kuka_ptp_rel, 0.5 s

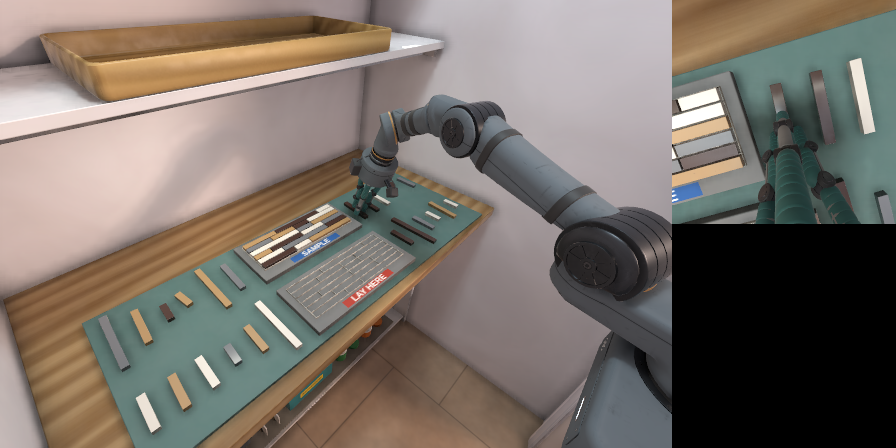R joints 10 9 70 47 -7 53 -62, 782 -197 31, 30 -2 -95, 40 -90 15, 18. Torso joints 750. Camera 256 472 612, 54 -58 -61, -71 -70 4

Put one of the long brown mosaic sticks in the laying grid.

PTP_REL {A1 -3.73, A2 6.70, A3 -10.84, A4 24.10, A5 7.96, A6 -15.09, A7 -2.65}
GRIP(12.7)
